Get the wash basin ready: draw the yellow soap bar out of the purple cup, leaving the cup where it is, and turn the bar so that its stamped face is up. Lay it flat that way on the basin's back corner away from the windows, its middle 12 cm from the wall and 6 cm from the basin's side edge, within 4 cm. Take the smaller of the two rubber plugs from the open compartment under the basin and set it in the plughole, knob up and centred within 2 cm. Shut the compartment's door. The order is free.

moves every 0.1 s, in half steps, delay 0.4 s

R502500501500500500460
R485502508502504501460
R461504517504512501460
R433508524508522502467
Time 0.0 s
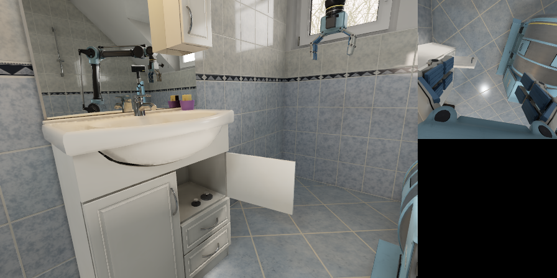C512 R629467472500600500571500430120

R414510533509528505500
R400512537510530508500
R397514538510532509500
R398514536509532511500
R397512538509532511500
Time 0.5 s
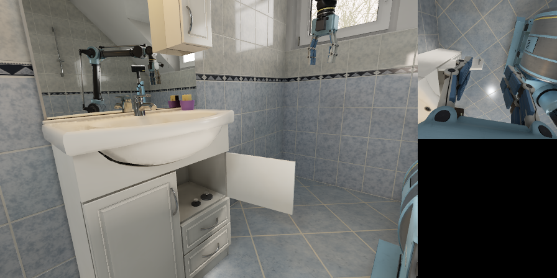C512 R621468474499600503565503424065

R397512538508532513500
R397512538508530515500
R398512536509530518500
R397514538508530520500
R397512538506530521500
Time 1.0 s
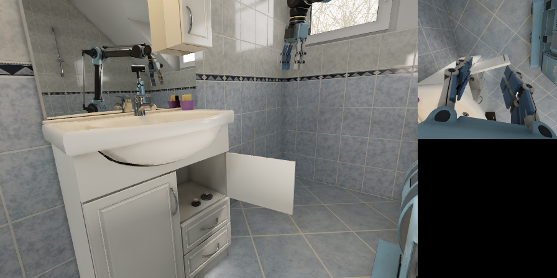C512 R591472485494599513536515408065

R397512538505528523500
R398512536505528525500
R397512538502528526500
R395512537502528526500
R397512538502526526500
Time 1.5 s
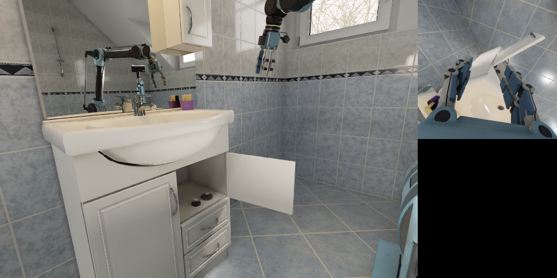C512 R563475495484596522506524403065

R398512536501526528500
R397512538501526528500
R397512538501526528500
R397512538501526528500
R398512536499524529500
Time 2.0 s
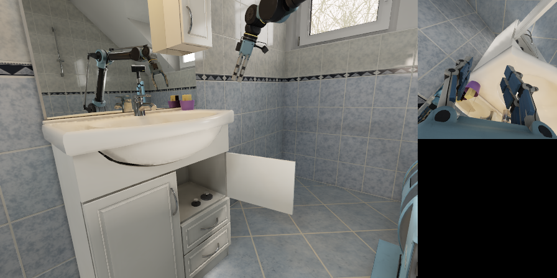C512 R535479505470590530476524406065

R398512536499524529500
R399510539500526527500
R397510538500526527500
R409510535498522525500
R426508526500518519500
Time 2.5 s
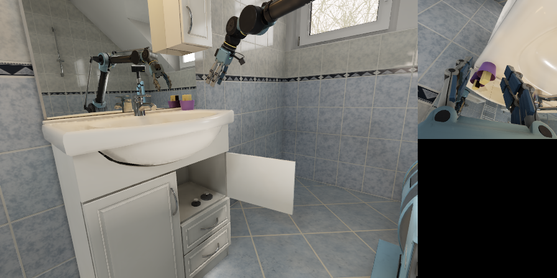C512 R507482514457582539449514415065

R456504519500512513500
R482502509
hold
hold
hold
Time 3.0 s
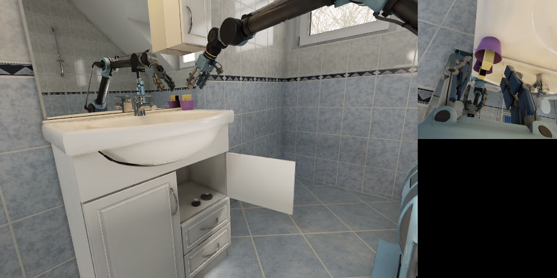C512 R483485522451573548431501427065

R501498503
R503498503
hold
R503498503
hold
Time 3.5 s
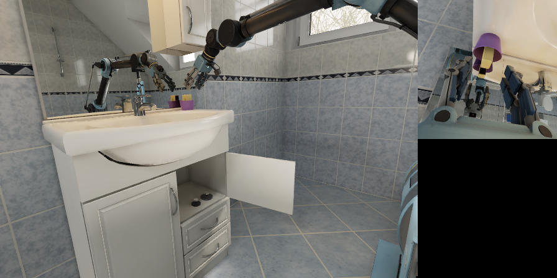C512 R482485523450572548431500428065

hold
R499502504500500500490
R489514515
R478526529
R468536540
